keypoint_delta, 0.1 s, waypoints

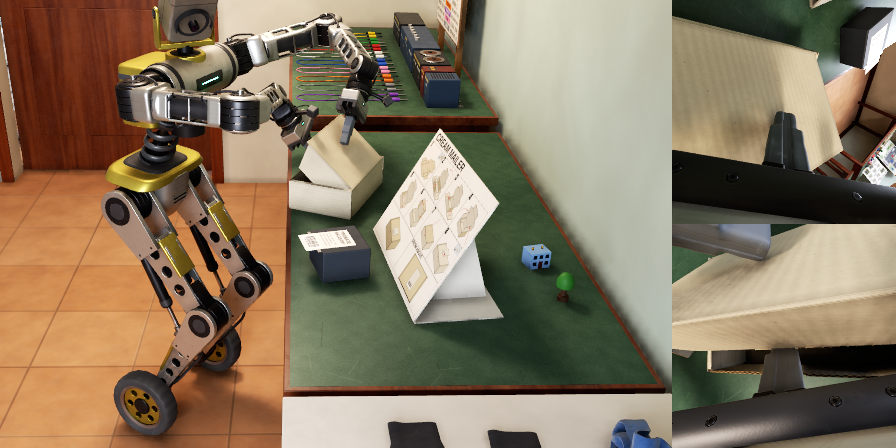R -25 813 2050, 59 80 11, -19 26 -95, 0. L 42 753 2021, -23 75 -61, -27 -66 -70, 0. Base. Camera 915, 1 44 90, 100 -3 0

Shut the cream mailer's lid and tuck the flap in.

R495509500503496501504497501 L496506501499502502499502502 B500500500
